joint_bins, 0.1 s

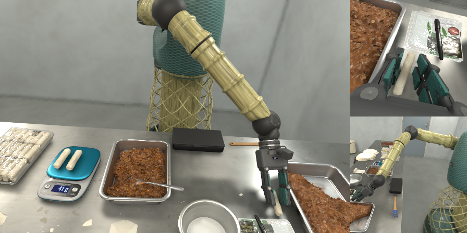R joints 103 -9 44 71 60 41 111, 945 247 34, 72 11 -69, 3 -99 -13, 30. Torso joints 592. Camera 1411 -107 598, -84 4 -54, 0 100 8

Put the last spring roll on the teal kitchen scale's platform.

128 128 128 128 128 128 128 30 128
